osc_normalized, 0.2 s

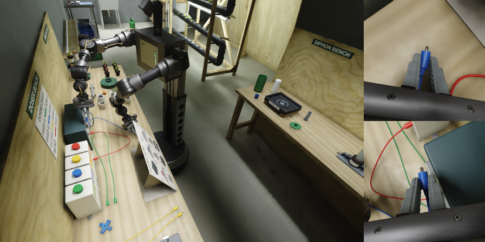R 657 27 236, 22 37 -90, 87 -50 0, 13. L 384 154 24, -19 55 -81, 94 33 0, 13. Base. Camera 862 1099 1071, -53 -53 -66, -74 67 6

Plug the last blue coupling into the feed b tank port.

[-0.014, -0.052, 0.108, 0.015, -0.012, -0.050, 0.91, -0.001, 0.003, 0.145, -0.001, 0.000, -0.008, 1.00, 0.000, 0.000, 0.000]
